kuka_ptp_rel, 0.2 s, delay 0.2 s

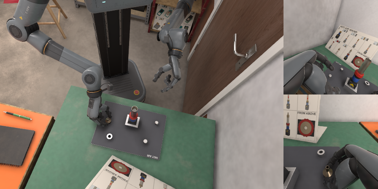R joints -5 44 -47 113 -18 -58 129, 473 -181 24, 35 43 -83, 65 -75 -11, 12, tips 17 27 123, 25 66 125, 6 44 75, -13 40 66. L joints -18 43 -36 134 -6 -35 96, 433 81 167, 24 -75 -61, -95 -30 0, 28, tips 17 -16 123, 26 -76 125, 6 -44 74, -13 -40 66. Torso joints 696. Camera 744 -187 864, -37 22 -90, 33 94 10

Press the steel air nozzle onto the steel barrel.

R: PTP_REL {A1 0.64, A2 1.16, A3 0.72, A4 3.65, A5 2.16, A6 -1.95, A7 -2.83}
R: GRIP(0.0)
R: SET_middle({middle_x 0.0, middle_y 0.1, middle_z -2.6})
R: SET_ring({ring_x -0.1, ring_y 0.0, ring_z -2.7})
L: PTP_REL {A1 0.05, A2 0.00, A3 0.00, A4 -0.04, A5 0.04, A6 -0.01, A7 0.00}
L: GRIP(27.7)
